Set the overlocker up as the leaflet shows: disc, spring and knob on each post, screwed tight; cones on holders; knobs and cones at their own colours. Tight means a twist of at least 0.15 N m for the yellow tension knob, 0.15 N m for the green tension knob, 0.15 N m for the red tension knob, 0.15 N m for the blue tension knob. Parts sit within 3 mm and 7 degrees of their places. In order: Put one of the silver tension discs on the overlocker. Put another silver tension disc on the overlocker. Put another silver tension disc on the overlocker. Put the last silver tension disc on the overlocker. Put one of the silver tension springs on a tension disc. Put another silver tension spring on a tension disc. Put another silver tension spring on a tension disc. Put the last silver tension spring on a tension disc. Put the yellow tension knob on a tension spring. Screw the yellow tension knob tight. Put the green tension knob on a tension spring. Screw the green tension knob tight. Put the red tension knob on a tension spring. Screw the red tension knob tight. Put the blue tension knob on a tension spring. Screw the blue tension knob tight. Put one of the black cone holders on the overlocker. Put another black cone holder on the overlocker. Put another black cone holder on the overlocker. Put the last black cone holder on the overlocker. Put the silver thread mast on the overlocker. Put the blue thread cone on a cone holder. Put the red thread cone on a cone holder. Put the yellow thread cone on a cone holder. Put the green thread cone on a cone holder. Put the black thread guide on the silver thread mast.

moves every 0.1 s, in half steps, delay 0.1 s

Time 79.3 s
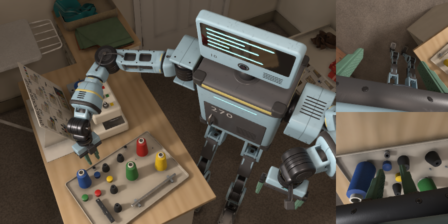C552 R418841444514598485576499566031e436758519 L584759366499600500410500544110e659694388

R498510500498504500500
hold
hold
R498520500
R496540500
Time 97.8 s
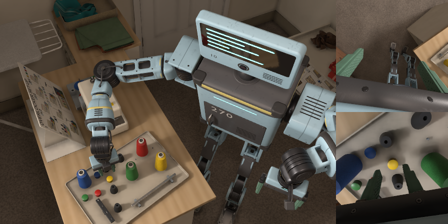C552 R435843431500600501592500540043e436766505 L584759366500600500410500544110e659694388

hold
hold
hold
R500520500
R500540500
R500544502
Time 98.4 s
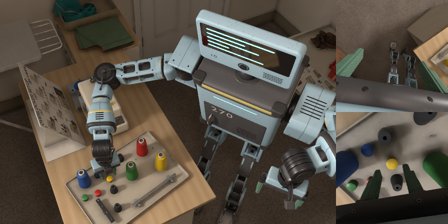C552 R435846431500600500591500541043e436767504 L584759366499600500410500544110e659694388

R498536500
R500530502
R502522500
R500512500
hold
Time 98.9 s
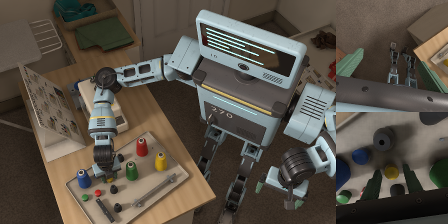C552 R435855431500600500591500541043e437771503 L584759366499600500410500544110e659694388

hold
R500500500500500500492
hold
hold
R500500500500500500492
